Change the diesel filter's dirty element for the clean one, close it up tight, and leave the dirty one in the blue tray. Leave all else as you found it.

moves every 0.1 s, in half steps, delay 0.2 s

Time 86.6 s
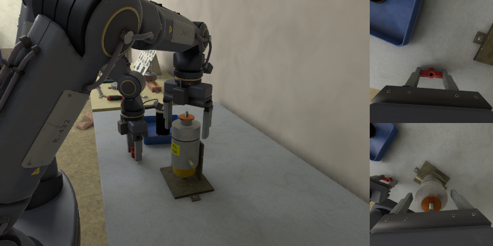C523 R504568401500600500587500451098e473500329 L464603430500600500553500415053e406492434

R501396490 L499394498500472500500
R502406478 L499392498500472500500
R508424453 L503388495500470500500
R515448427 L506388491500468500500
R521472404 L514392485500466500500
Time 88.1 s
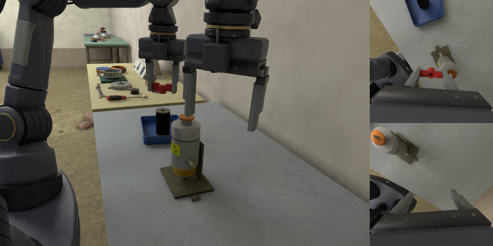C523 R517539341500600501587500451098e456492293 L492546409499600500599501488053e416491426

R510494447 L549524461500480500500
R502496476 L528532480500488500500
L510532492
L501522498
R498498501
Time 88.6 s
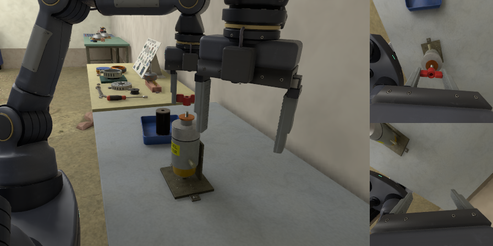C523 R520539329500600500587500451098e453492290 L504552401499600500600501504053e428494420

hold
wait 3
R497500503 L497498503
hold
hold
hold
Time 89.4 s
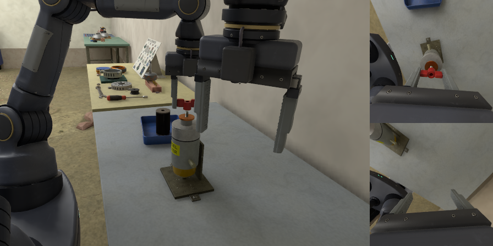C523 R520539329500600500587500451098e453492290 L504553401499600500600500504053e428494420

L496504499
L496508499501500498500
L496512499
L498512499
L498514501
L498512501
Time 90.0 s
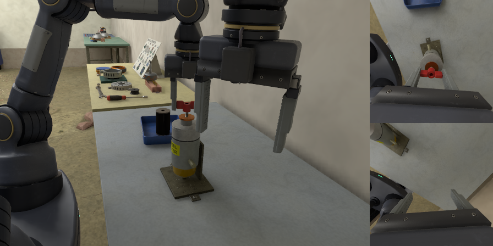C523 R520539330500600500587500451098e453492290 L504555401500600501600500504053e428494420

L498506501
hold
hold
L498502501498538499500
L498502501498578499500
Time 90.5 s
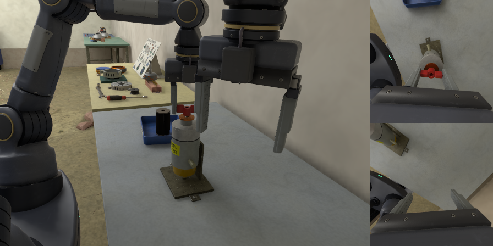C523 R520539329500600500587500451098e453492290 L504557401500600500600500504053e428494420

L496502501500604500500
L496502501498610499500
L496502501498614499500
L496502501498616499500
L496502501498616499500
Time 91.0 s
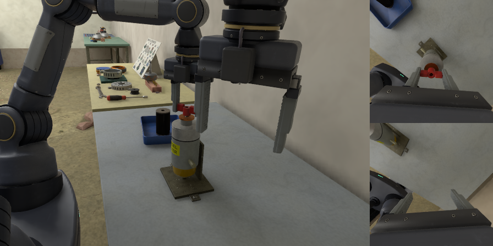C523 R520539329500600500587500451098e453492290 L504557401500600500571500429053e429495424

L496502501498614499500
L496502501498614499500e510512525
L496502501498614501500
L496502501498614501500
L496502501498606501500
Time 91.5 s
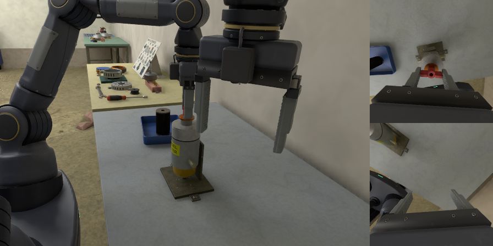C523 R520539329500600500587500451098e453492290 L504557401500600500487500401053e431497429

L496502501499570502500
L495502503499528502500
hold
hold
L498498501500500500500
